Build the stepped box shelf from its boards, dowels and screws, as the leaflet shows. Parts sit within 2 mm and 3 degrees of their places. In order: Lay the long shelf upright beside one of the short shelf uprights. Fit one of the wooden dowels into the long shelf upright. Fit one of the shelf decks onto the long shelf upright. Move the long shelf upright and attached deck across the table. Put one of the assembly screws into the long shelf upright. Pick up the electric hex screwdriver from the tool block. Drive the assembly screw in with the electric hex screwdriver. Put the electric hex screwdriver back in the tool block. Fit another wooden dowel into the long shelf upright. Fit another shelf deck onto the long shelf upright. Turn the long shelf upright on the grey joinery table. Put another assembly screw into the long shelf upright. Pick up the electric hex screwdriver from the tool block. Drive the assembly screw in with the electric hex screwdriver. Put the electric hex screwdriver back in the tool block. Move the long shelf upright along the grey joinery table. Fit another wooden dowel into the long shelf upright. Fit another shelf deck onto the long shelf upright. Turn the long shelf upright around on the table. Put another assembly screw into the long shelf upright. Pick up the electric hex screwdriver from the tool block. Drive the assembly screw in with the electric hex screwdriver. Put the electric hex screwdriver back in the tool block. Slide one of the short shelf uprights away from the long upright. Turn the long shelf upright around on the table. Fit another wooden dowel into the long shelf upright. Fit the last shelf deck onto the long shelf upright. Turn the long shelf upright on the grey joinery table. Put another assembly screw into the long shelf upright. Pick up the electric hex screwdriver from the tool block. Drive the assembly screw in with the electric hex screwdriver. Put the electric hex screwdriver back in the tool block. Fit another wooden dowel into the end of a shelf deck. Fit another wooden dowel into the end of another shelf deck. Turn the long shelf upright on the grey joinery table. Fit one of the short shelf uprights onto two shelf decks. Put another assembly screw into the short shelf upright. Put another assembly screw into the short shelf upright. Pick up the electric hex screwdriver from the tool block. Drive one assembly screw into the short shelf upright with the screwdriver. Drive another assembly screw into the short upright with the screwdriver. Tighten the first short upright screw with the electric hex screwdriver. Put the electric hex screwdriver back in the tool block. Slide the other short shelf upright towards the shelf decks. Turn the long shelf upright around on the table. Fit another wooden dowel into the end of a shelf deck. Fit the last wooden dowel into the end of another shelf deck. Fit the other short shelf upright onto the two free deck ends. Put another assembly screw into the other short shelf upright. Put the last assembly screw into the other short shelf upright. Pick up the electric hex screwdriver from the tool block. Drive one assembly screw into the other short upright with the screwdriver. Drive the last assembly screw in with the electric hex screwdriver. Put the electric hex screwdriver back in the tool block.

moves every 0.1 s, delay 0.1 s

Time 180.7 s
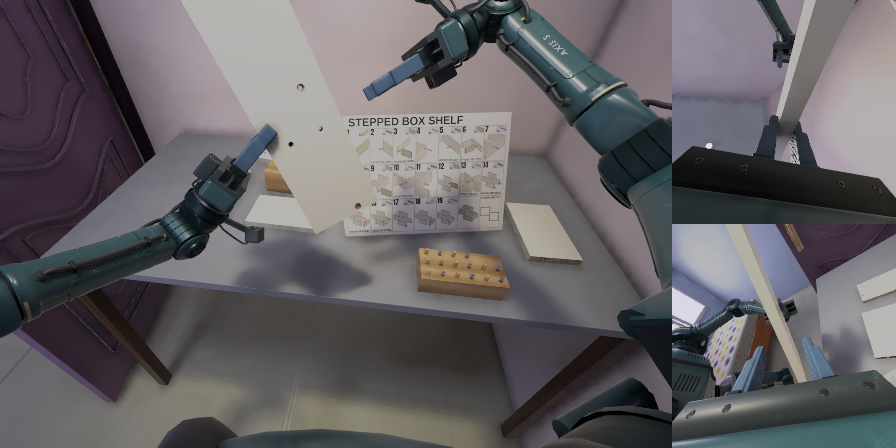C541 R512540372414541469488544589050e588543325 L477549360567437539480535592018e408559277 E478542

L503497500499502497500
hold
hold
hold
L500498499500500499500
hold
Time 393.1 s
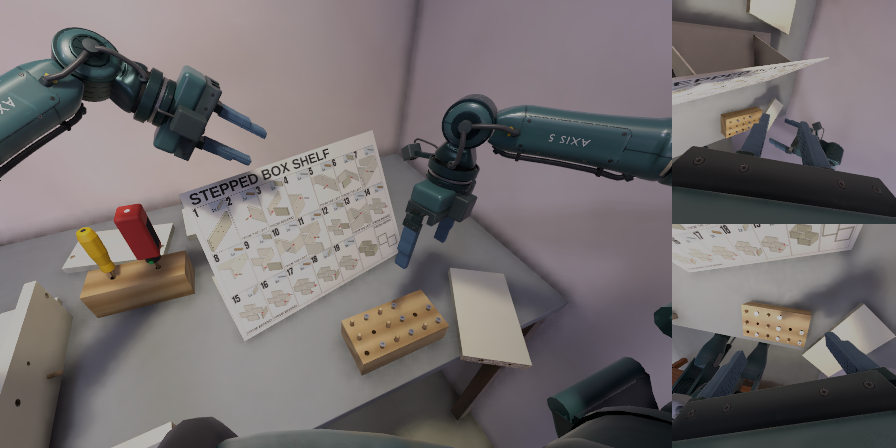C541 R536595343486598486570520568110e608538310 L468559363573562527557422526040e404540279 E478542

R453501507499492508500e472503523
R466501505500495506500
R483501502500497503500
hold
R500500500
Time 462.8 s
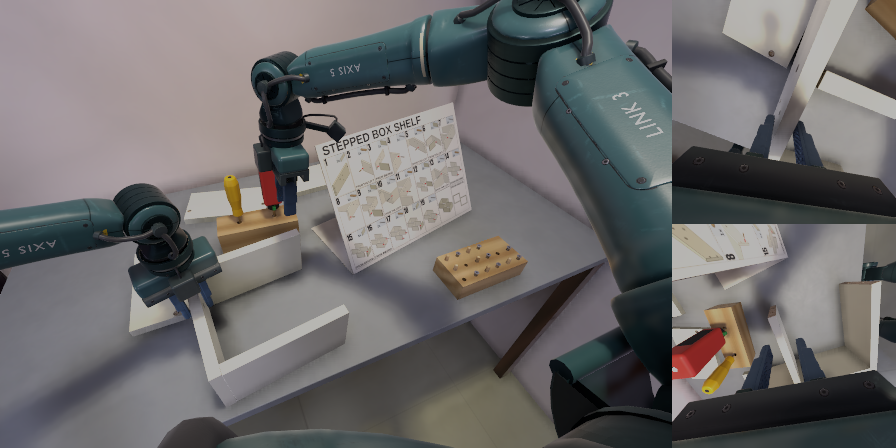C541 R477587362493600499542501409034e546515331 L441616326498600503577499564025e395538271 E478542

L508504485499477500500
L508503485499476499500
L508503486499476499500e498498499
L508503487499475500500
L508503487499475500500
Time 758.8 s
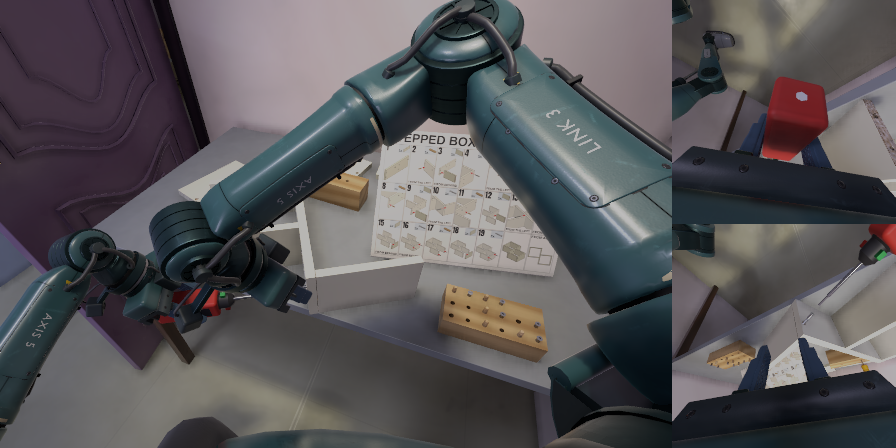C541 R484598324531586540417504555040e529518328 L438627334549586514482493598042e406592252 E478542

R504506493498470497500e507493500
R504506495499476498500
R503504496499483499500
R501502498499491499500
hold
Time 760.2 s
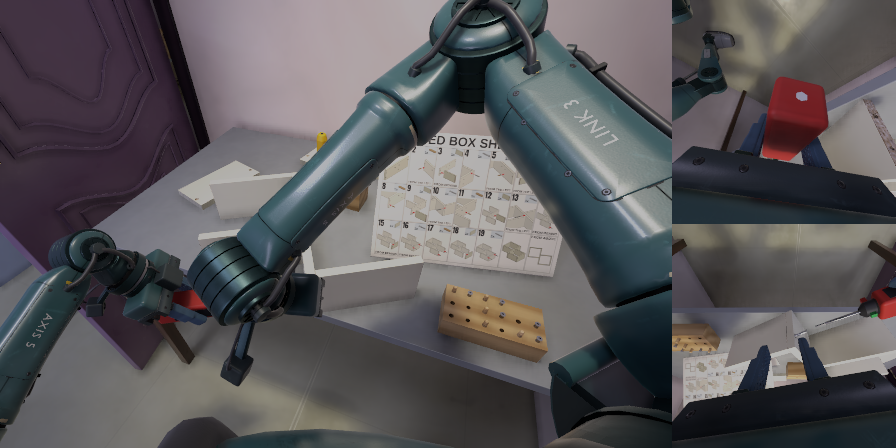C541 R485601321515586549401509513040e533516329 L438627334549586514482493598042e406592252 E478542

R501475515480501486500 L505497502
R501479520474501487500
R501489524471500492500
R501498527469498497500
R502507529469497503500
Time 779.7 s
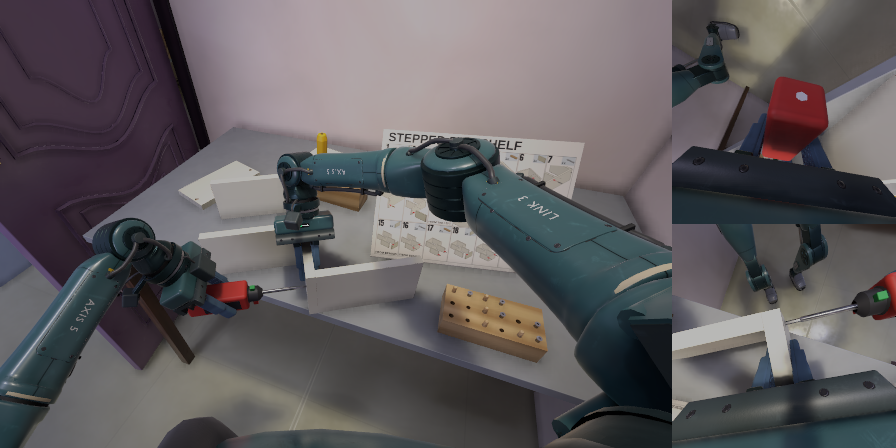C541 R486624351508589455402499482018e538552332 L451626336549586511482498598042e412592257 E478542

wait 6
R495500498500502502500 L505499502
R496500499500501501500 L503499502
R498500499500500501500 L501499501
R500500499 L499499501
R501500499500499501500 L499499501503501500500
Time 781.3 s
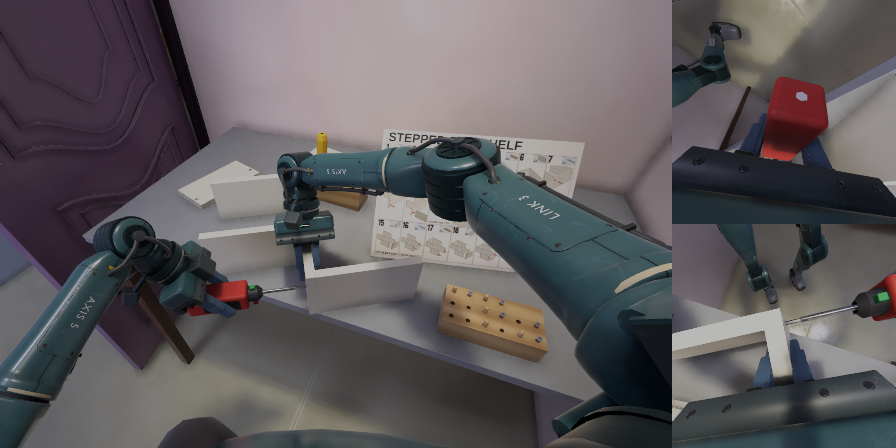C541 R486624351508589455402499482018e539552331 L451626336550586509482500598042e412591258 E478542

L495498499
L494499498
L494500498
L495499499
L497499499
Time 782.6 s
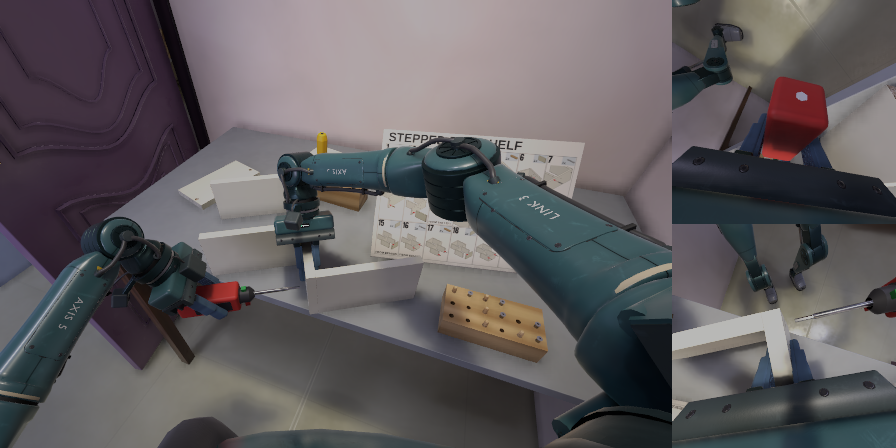C541 R486624351508589455402499482018e539552332 L448626336550586509482501598042e411591257 E478542

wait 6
R500500500500499500522 L492494499
L485487497
L484475497
L488468498
L492469499e495492505
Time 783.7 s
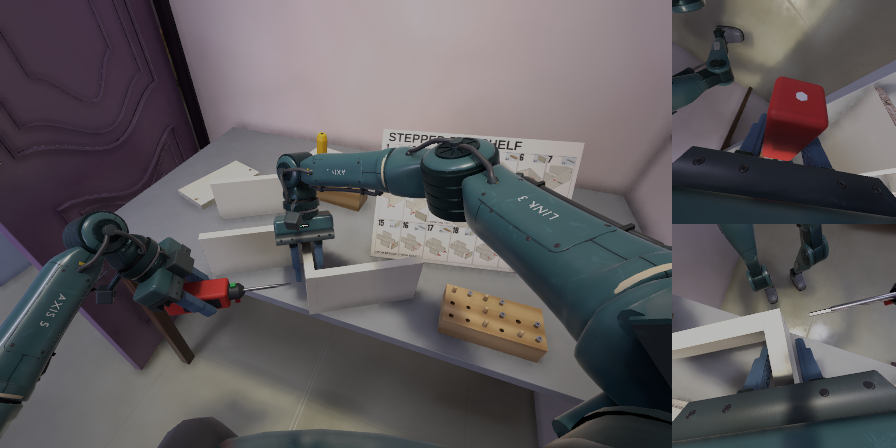C541 R486624351508589455402500481032e538552332 L444622335550586509482500598042e407589257 E478542

R501497500 L495477499
R500486500 L497488499
R500473500 L499495500
R499461500e510476503
R499455500e508472503
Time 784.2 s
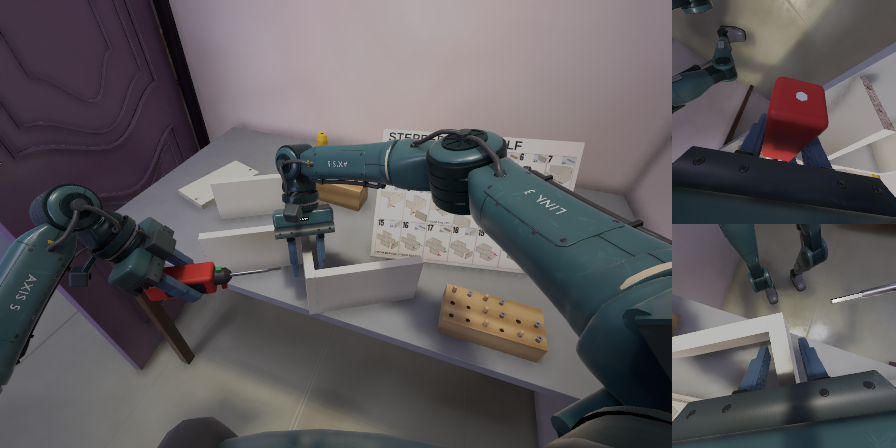C541 R486618351508589456402500481040e540549332 L440610334550586509482500598042e406586258 E478542

R500460500
R500471500
R500485500
R500495500
hold
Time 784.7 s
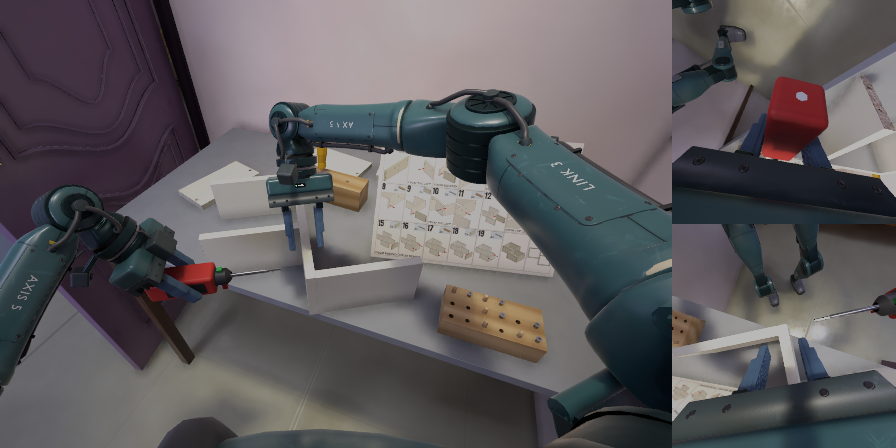C541 R486601351508589456402499481040e543539334 L441611334550586509482501598042e406586258 E478542

hold
hold
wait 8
L498491493505506503500
L495482486510513506500
L493477480513519508500
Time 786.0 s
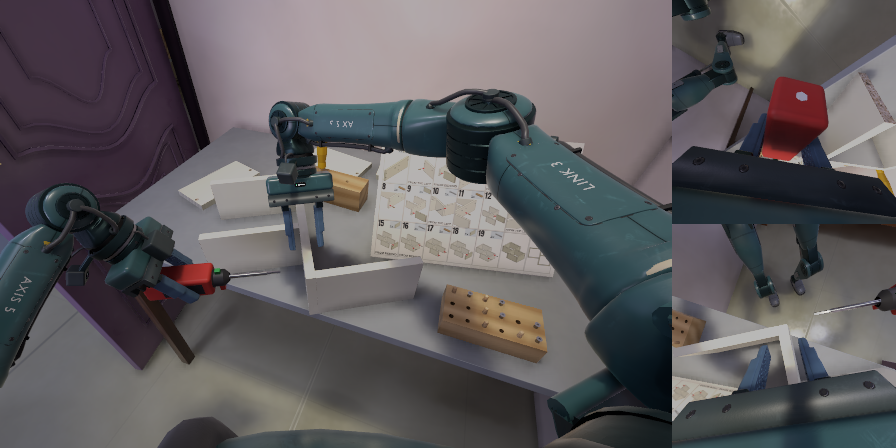C541 R486601351508589455402500481040e543539333 L440608332548587510488495599042e405586257 E478542

L493478477516522509500e474492483
L493484475517523509500e472492478
L492490476516523509500
L494495480513519508500
L496499486510513506500
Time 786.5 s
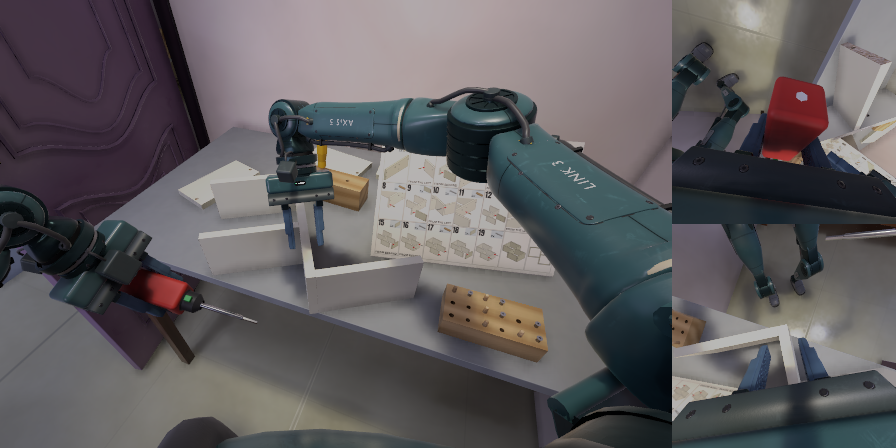C541 R486601351508589455402500481040e543539334 L436600321539590517527471592042e393583248 E478542

L498500493505507503500
hold
L500499500
hold
B500499499
B503496491
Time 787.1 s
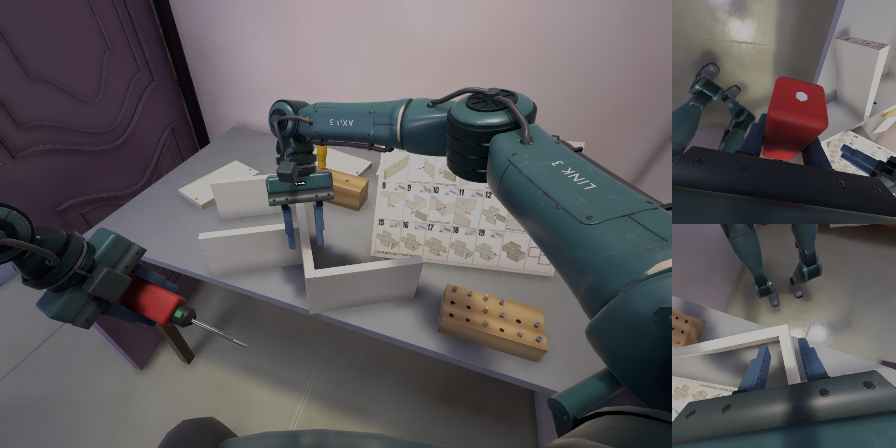C541 R486601351508589455402500481040e543539334 L435600317537591521540465585042e390582243 E478542

B507491477
R501501501 B511484461
B514478448
B517474438
B519471432
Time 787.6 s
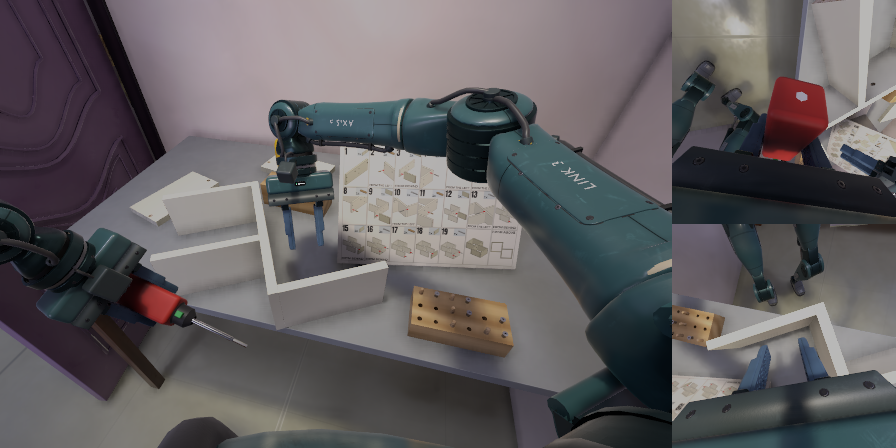C541 R486601351508589456402500481040e540539333 L436600318537591521540465585042e389583239 E478542

B519470430
B518471432
B517474438
B514478448
R499500499500500500500 B511484461
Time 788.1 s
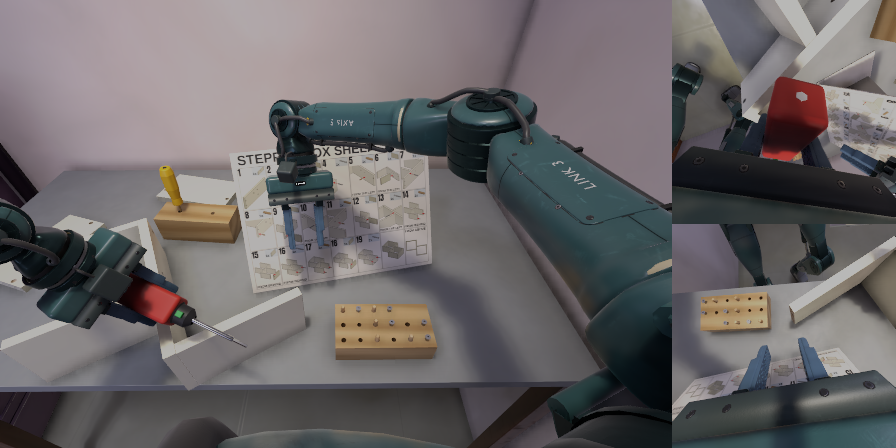C541 R486601351508589455402499481040e540539333 L435600317536591521540465585042e389582240 E478542

B506491477
B502497491
R499499499500500500500
hold
hold
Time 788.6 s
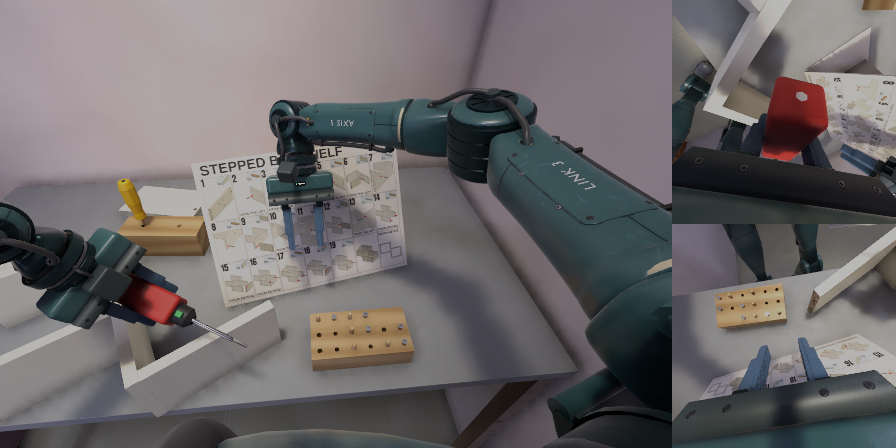C541 R486601351508589455402499481040e544539334 L435600318537591521540465585042e391583244 E478542

hold
hold
hold
L500488502505504504500
L500475504510509509500
L500466507515513513500
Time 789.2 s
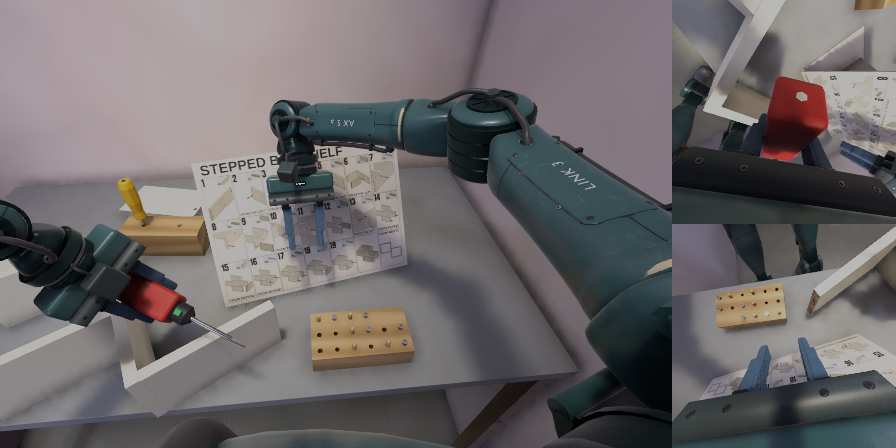C541 R486601351508589455402499481040e543539334 L435597318534591524545462581042e390582244 E478542

L500464509518516515500
L499465511519518516500
L499469513520518516500
L498475515520517516500
L498480516520517516500
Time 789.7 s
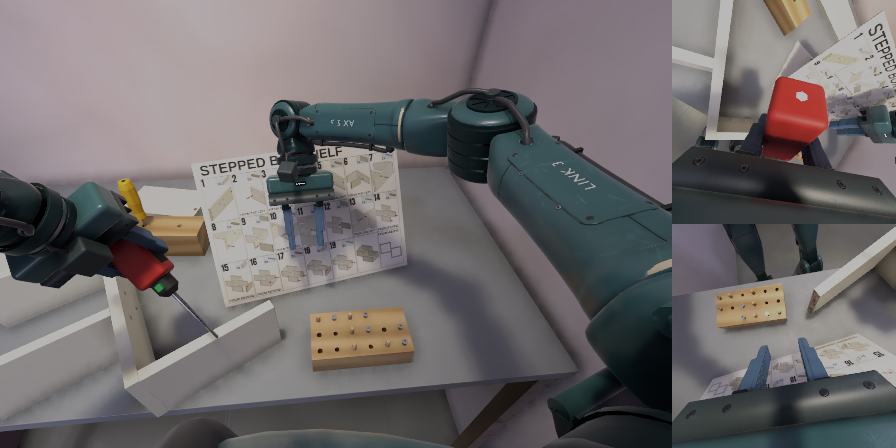C541 R486601351508589455402499481040e543539334 L435579324518587547577458547042e387573248 E478542

L497486516520518516500
L497490518520518516500
L497496519520518516500
L497501521520517515500
L498507521519517515500
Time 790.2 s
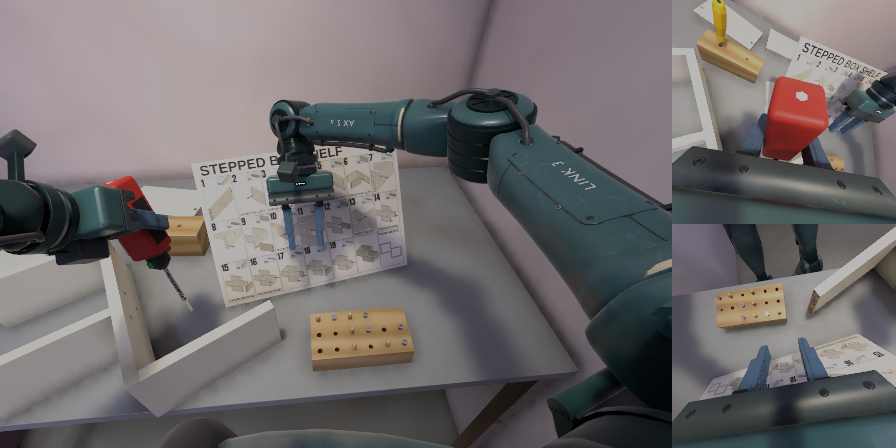C541 R486601351508589455402499481040e543539334 L434574333514572568596473509042e384571245 E478542

L497511521518516515500
L498512518515514512500
L498511513511510509500
L499506507506505505500
L500502502502501501500
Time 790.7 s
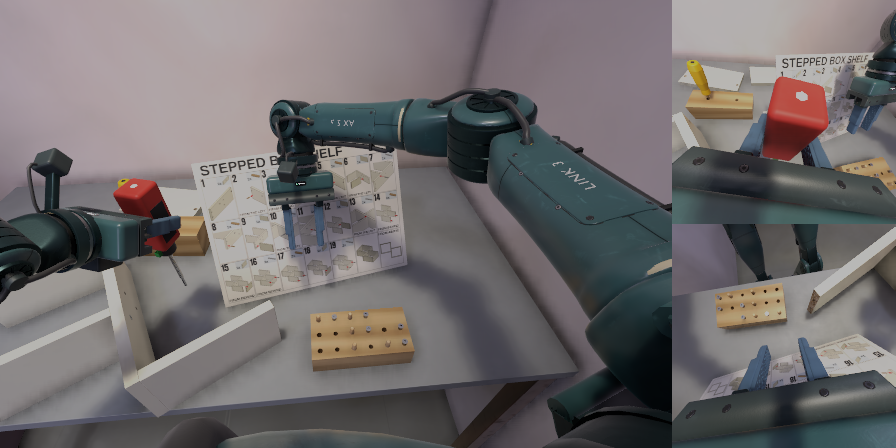C541 R486601351508589455402499481040e543539334 L433580343520553583597501477042e383575238 E478542

hold
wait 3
L500499499
L499499499
hold
hold
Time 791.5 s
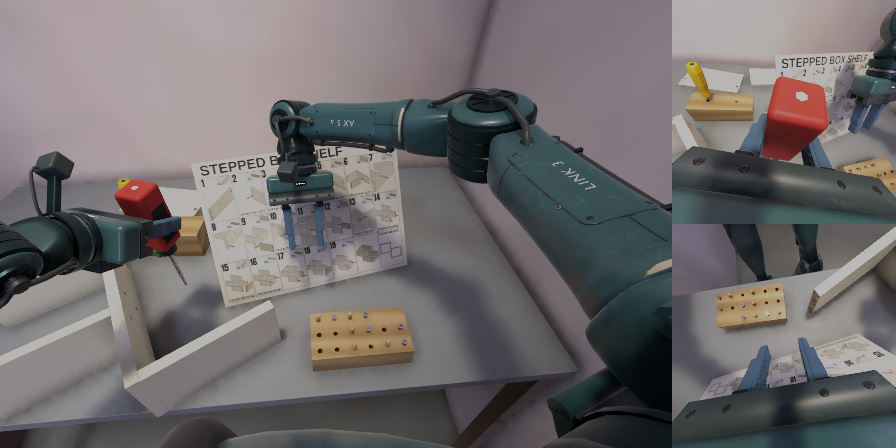C541 R486601351508589455402499481040e543539334 L432580343520552583597501476042e383575238 E478542

hold
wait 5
L492500512501498500500
L484501526501496500500
L477502538500494500500
L472503545500493500500
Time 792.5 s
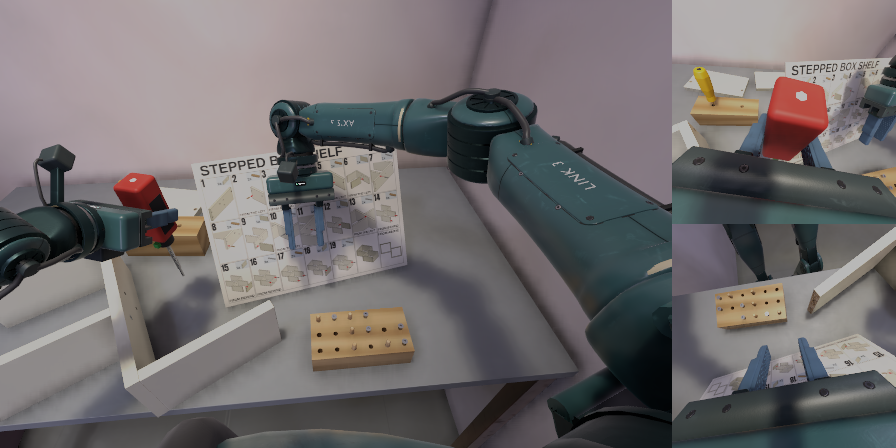C541 R486601351508589455402499481040e543539334 L428581351517551584598501480042e384576241 E478542

L469503548501492500500
L469503549501492499500
L470503548501492499500
L471503547501492500500
L477504541501494501500
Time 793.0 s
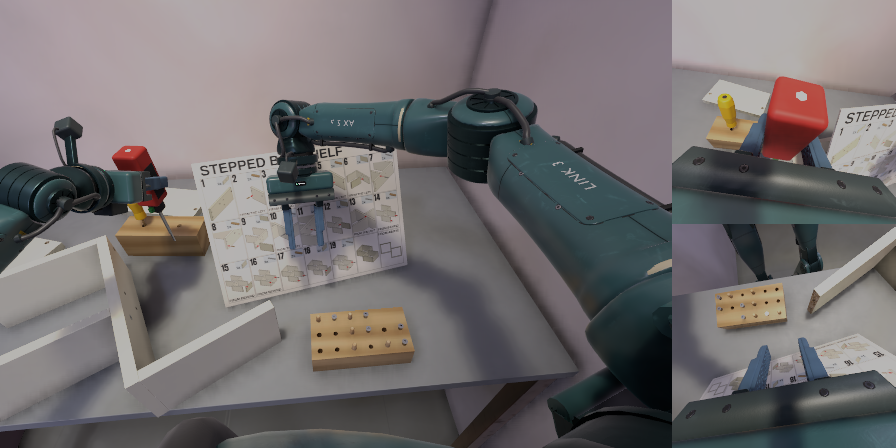C541 R486601351508589455402499481040e543539334 L411583377505551586600500494042e392573256 E478542

L484505535501496500500
L492506528500497500500
L498506522
L501504513
hold
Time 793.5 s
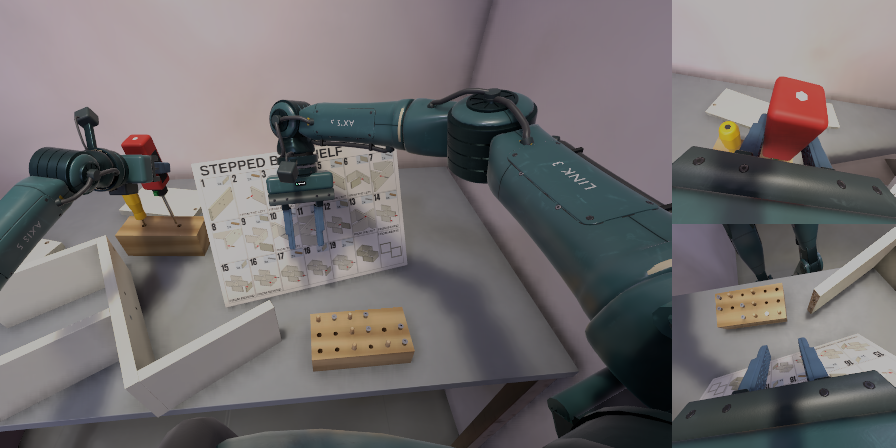C541 R486601351508589455402499481040e543539333 L405586393500551586600500500042e403567270 E478542

hold
hold
L500503500
L500508500
L501510500
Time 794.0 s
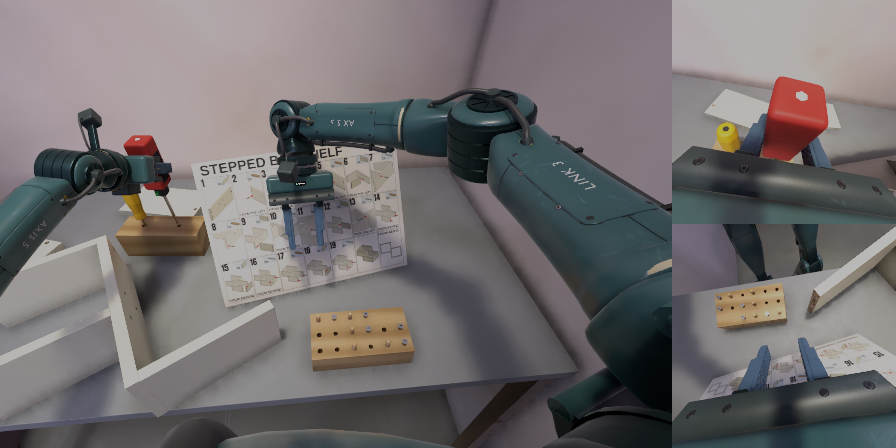C541 R486601351508589455402499481040e543539334 L405588394500551586600500500042e404567272 E478542

L501509500
hold
L500501500
hold
hold
L500504500
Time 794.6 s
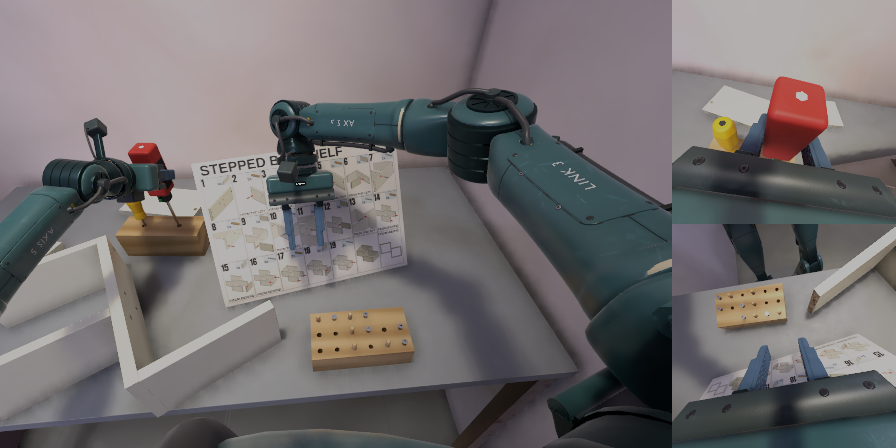C541 R486601351508589455402499481040e543539334 L405591394500551586600500500042e405568271 E478542

L499511500
L499518499
L499521499
L500521499
L499527500
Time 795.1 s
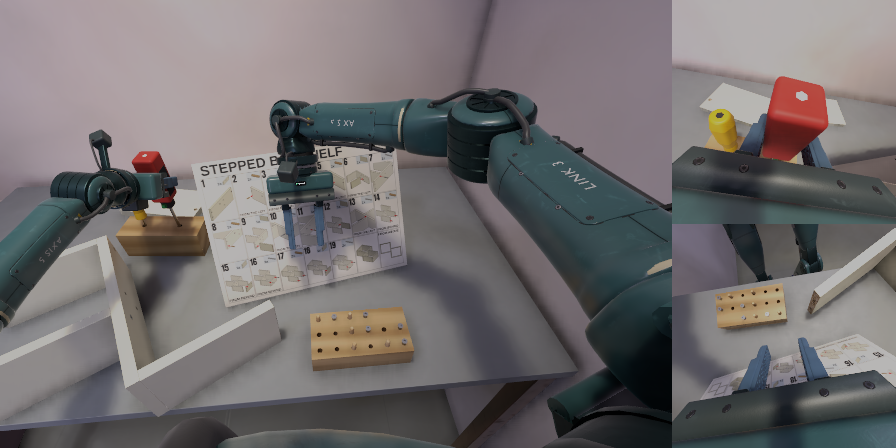C541 R486601351508589455402499481040e543539334 L405596395500549587600500500042e406570272 E478542

L499532500
L498513501
L499502499
hold
hold
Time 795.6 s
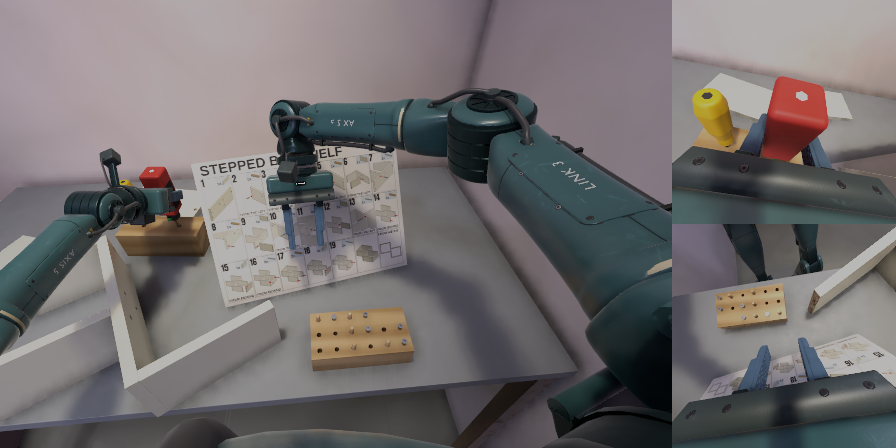C541 R486601351508589455402499481040e543539334 L405605394500550586600500500042e408572272 E478542

hold
L499499500
hold
L499500500500500501528
hold
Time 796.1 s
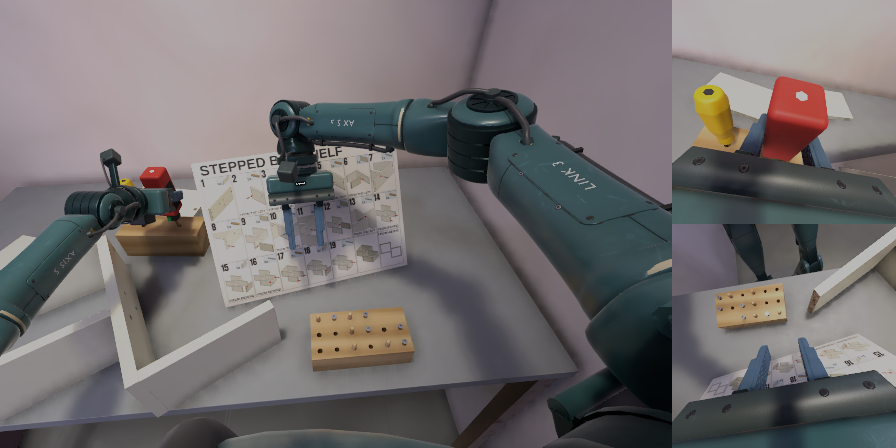C541 R486601351508589455402499481040e543539334 L405605394500551586600499500042e408572272 E478542

hold
L500501500500500500500
hold
hold
hold
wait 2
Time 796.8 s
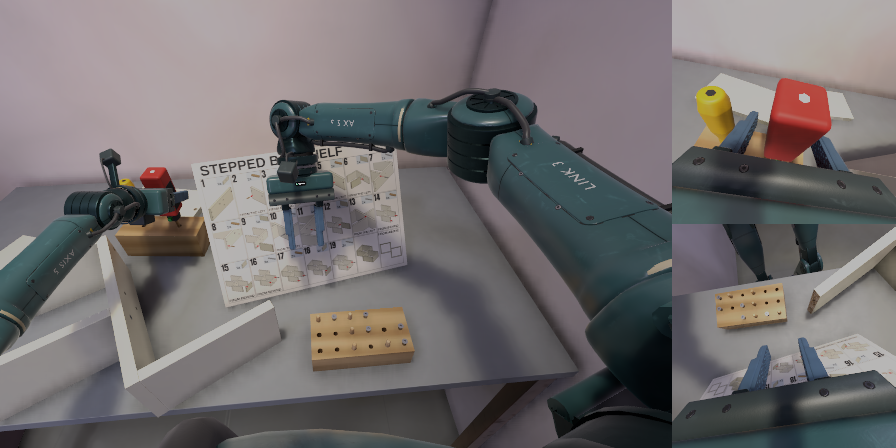C541 R486601351508589455402499481040e543539334 L405605394500550586600500500070e408572272 E478542

hold
L500500494
L500500483
L499499474
L499498470
L499495467
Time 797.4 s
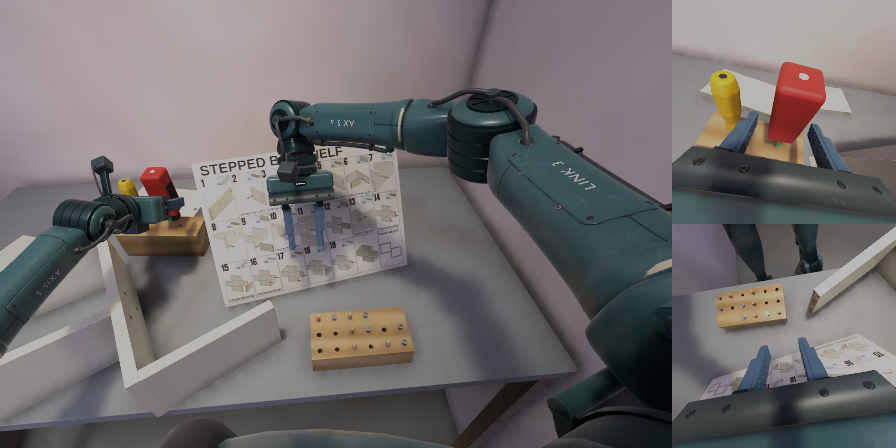C541 R486601351508589455402499481040e543539334 L405605386500551586600500500070e403576265 E478542

L499491462
L500489462
L500490468e482502472
L500493479e487499482
hold
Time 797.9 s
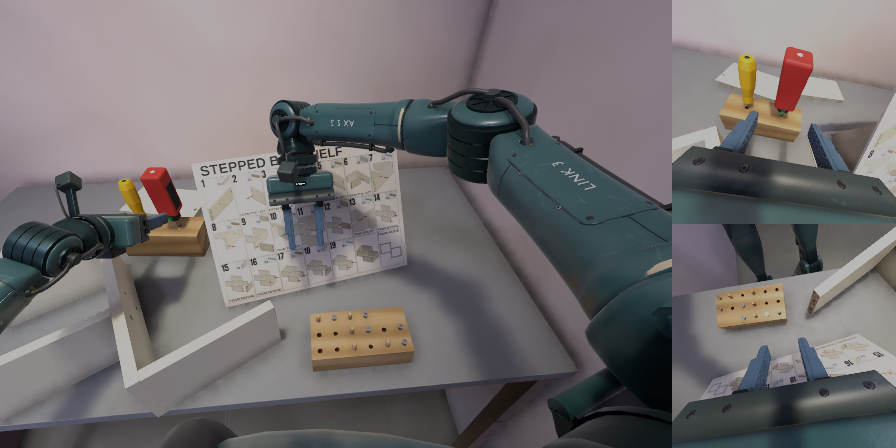C541 R486601351508589455402499481040e543539334 L405601369500550586600500500070e392581248 E478542

L500500499500500500500
hold
hold
hold
B499502499
B498504497
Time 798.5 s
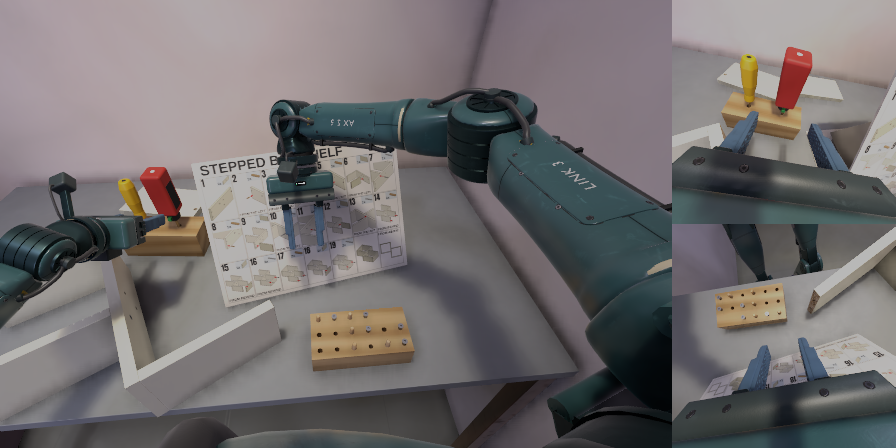C541 R486601351508589455402499481040e543539334 L405600366500550586600500500070e391581246 E478542

B498506494
B497507493
B497509491
B496511490
B495512488
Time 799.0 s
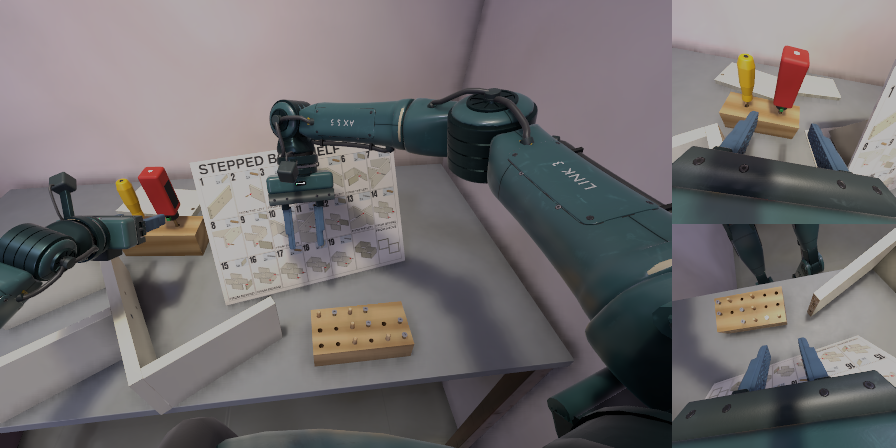C541 R486601351508589455402499481040e543539334 L405600367500550586600500500070e391581246 E478542

B494514486
B494516484
B493518482
B493519481
B492521480
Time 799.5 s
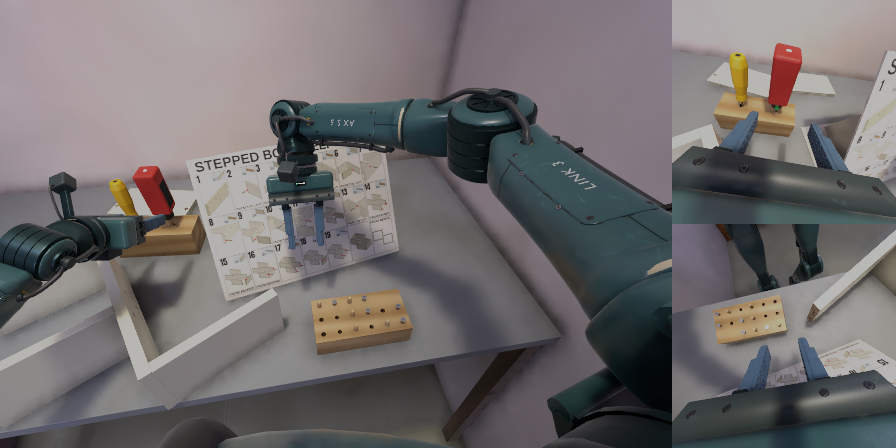C541 R486601351508589455402499481040e543539335 L405600367500550586600500500070e391581246 E478542

B491523478
B491524476
B491525475
B490527474
B489529473
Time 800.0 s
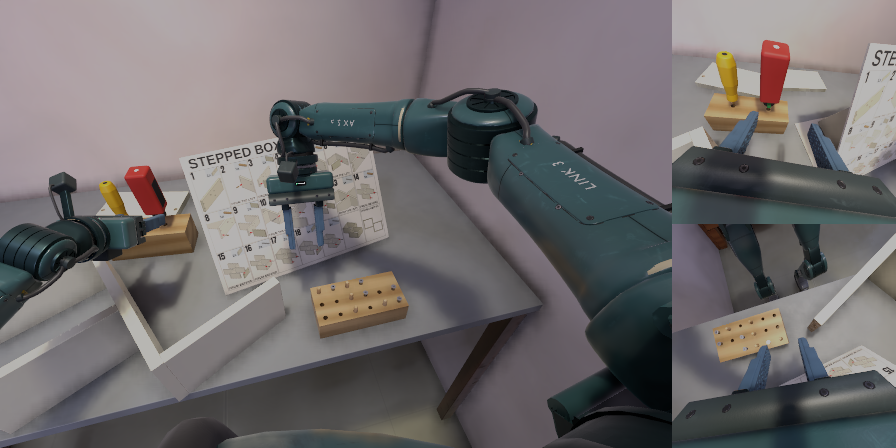C541 R486601351508589455402499481040e543539335 L405600367500550586600500500070e392581246 E478542

B489530471
B489531470
B488532468
B487533467
B487534467
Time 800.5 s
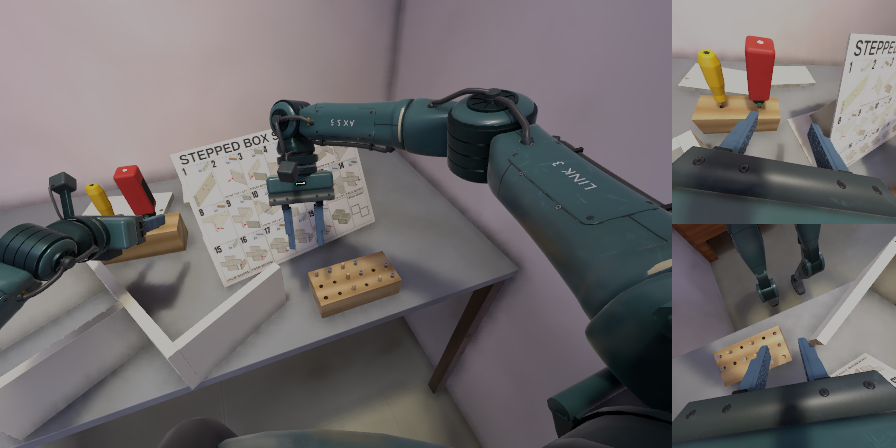C541 R486601351508589455402499481040e543539333 L405600366500550586600500500070e391581246 E478542

B487535466
B487537465
B487538463
B486538463
B486538462
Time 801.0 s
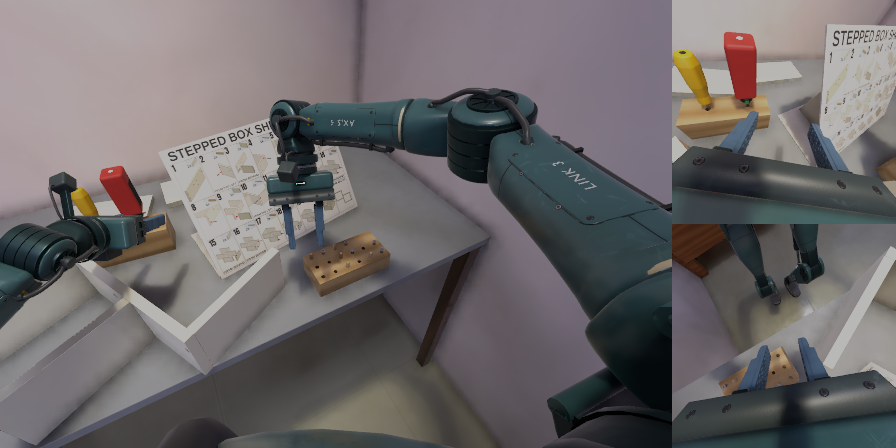C541 R486601351508589455402499481040e543539334 L405600367500550586600500500070e391581246 E478542

B486539462
B486540461
B485541461
B485541460
B485541460
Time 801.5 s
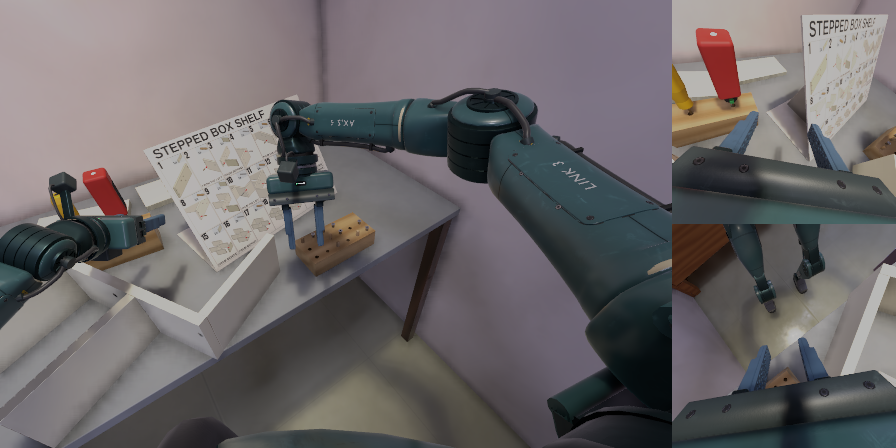C541 R486601351508589455402499481040e543539336 L405600367500550586600500500070e392581246 E478542

B485541460
B485542460
B485542459
B485542459
B485541460
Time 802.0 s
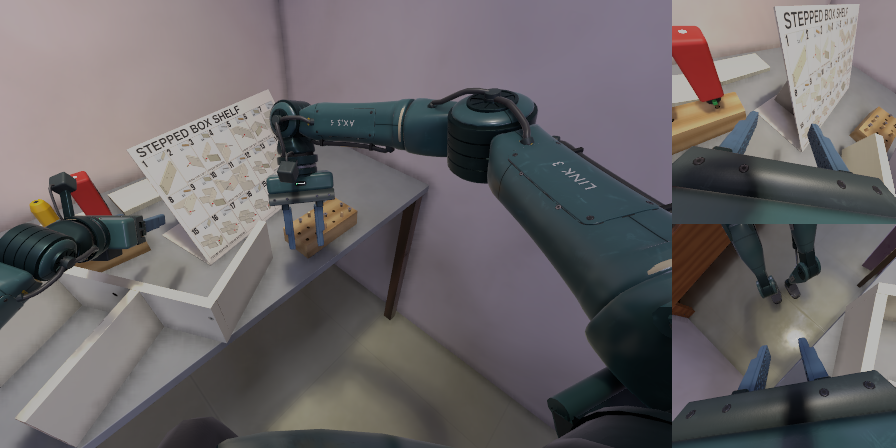C541 R486601351508589455402499481040e543539336 L405600367500550586600500500070e392581246 E478542

B485541460
B485541460
B486541460
B486540461
B486540462
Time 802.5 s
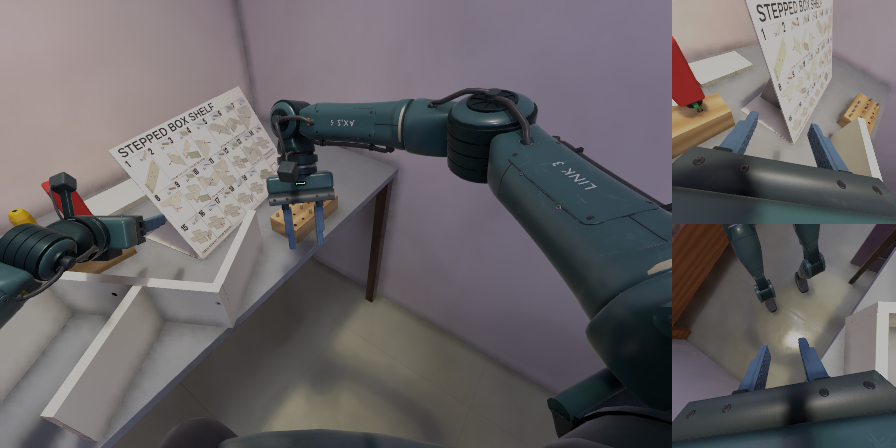C541 R486601351508589455402499481040e543539336 L405600367500550586600500500070e392581246 E478542

B485539462
B486539462
B486538463
B487537464
B487536465
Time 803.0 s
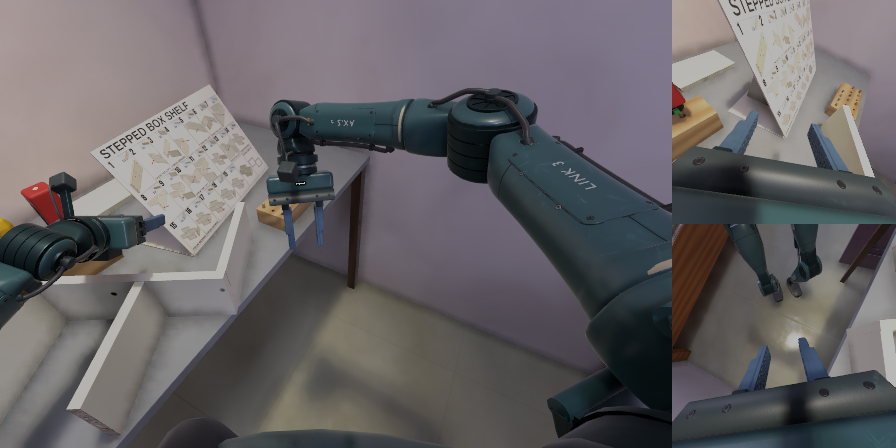C541 R486601351508589455402499481040e543539336 L405600367500550586600500500070e392581246 E478542

B487535466
B487534467
B488533468
B488532469
B489530470
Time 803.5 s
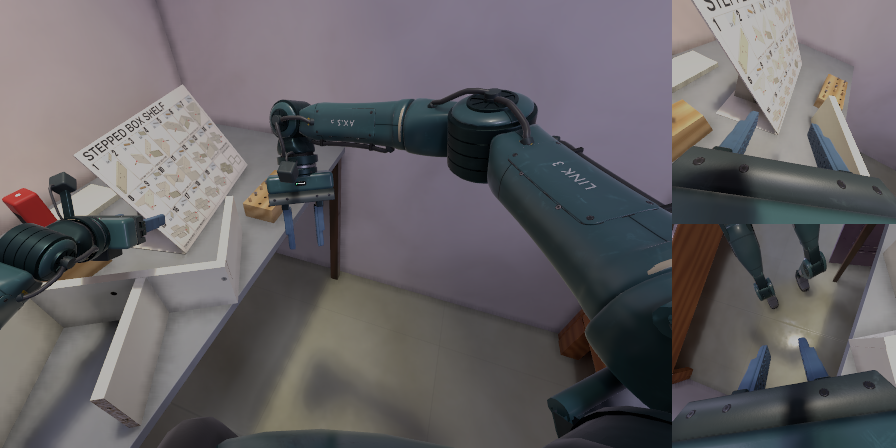C541 R486601351508589455402499481040e543539334 L405600367500550586600500500070e391581246 E478542

B489529472
B490528473
B490527474
B490525475
B491523477
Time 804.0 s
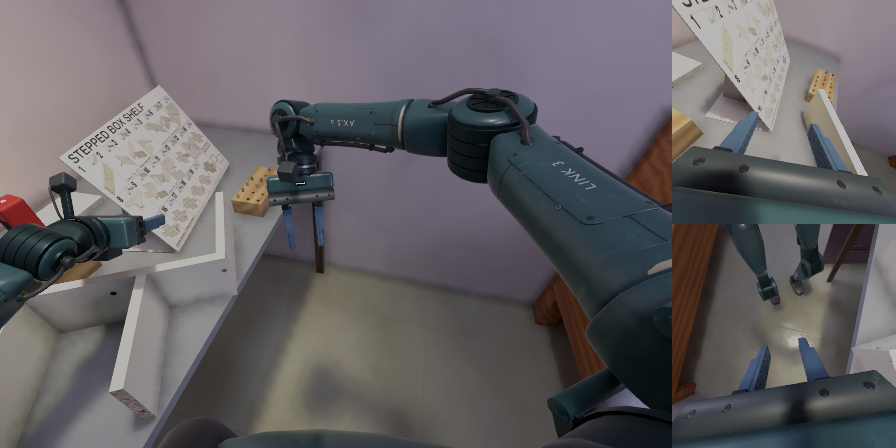C541 R486601351508589455402499481040e543539334 L405600367500550586600500500070e391581246 E478542

B492522479
B492520481
B493519482
B494517483
B494515485
